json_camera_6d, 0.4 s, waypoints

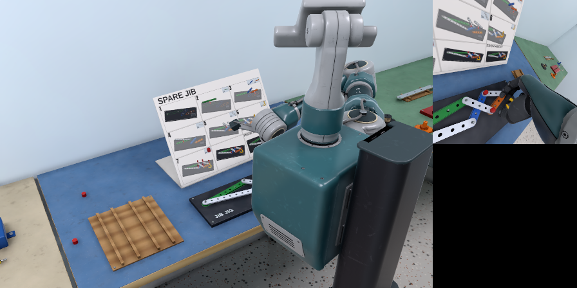R 165 63 1269, 1 85 53, 37 -49 79, 20, tips 15 30 125, 24 64 126, 7 64 125, -10 40 66, -22 39 59. Base. Camera 1615, -2 -85 -53
{"arm": {"position": [0.165, 0.063, 1.269], "rotation": [-0.930, -0.184, 0.317, 0.366, -0.494, 0.788], "gripper": 0.020, "thumb": [0.015, 0.030, 0.125], "index": [0.024, 0.064, 0.126], "middle": [0.007, 0.064, 0.125], "ring": [-0.010, 0.040, 0.066], "little": [-0.022, 0.039, 0.059]}, "base": [0.000, 0.000, 0.000]}

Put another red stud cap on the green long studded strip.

{"arm": {"position": [0.163, 0.065, 1.267], "rotation": [-0.931, -0.182, 0.318, 0.366, -0.497, 0.787], "gripper": 0.021, "thumb": [0.015, 0.029, 0.125], "index": [0.024, 0.065, 0.126], "middle": [0.007, 0.064, 0.125], "ring": [-0.010, 0.040, 0.066], "little": [-0.022, 0.039, 0.059]}, "base": [0.006, 0.088, -0.004]}
